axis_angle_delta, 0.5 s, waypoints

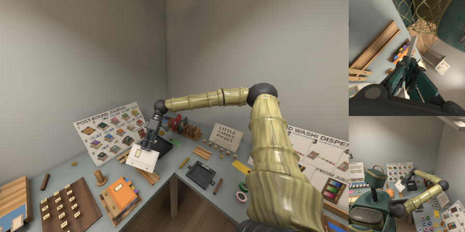R 590 -134 190, -42 59 -69, -62 36 69, 4. Base. Head -29 30. Camera 129 -45 635, 76 -42 -50, -49 -87 0

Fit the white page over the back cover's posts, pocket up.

position: -5.5 12.0 -3.9; rotation: 0.42 0.65 -0.63 35.3; gripper: 0.0
base: 0.0 0.0 0.0
